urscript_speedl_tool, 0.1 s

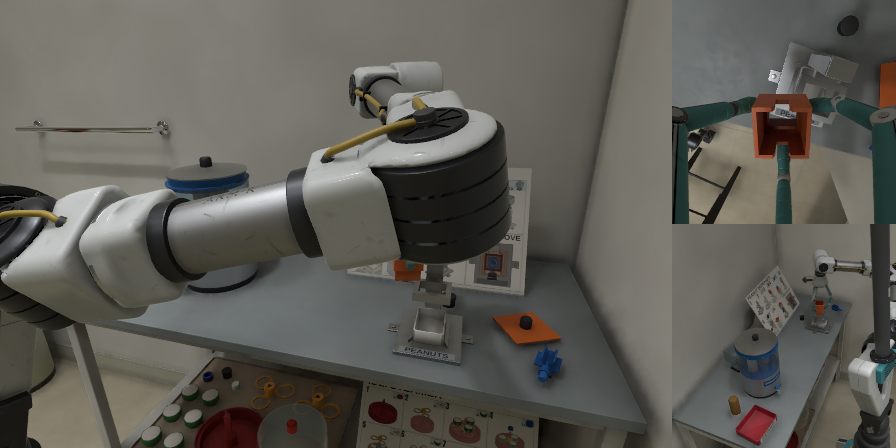R 122 308 654, -1 100 0, 85 1 -53, 53, tips 0 -37 199, 28 16 199, -26 15 199. Base. Camera 480, -1 35 94, 100 3 0

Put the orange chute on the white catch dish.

speedl(in_tool([0.070, 0.067, 0.027, 0.00, -0.01, 0.47]), a=5)
rq_move(199)
set_thumb([0.000, 0.000, 0.000])
set_index([0.000, 0.000, 0.000])
set_middle([0.000, 0.000, 0.000])
set_base([0.000, 0.000, 0.00])
